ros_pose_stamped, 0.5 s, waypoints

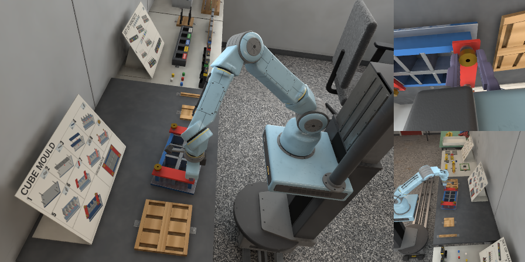R 500 247 96, -1 0 -100, -1 100 0, 26. Base. Camera 511 857 928, -1 -70 -71, -99 -8 10
pose: {position: {x: 0.4999, y: 0.2466, z: 0.0964}, orientation: {x: 0.005, y: -1.000, z: -0.002, w: 0.005}}
gripper: {position: 0.0256}
base: {forward: 0.0000, left: 0.0000, turn_left: 0.000}

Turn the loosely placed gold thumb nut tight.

pose: {position: {x: 0.4887, y: 0.2533, z: 0.0953}, orientation: {x: -0.511, y: -0.860, z: 0.001, w: 0.004}}
gripper: {position: 0.0000}
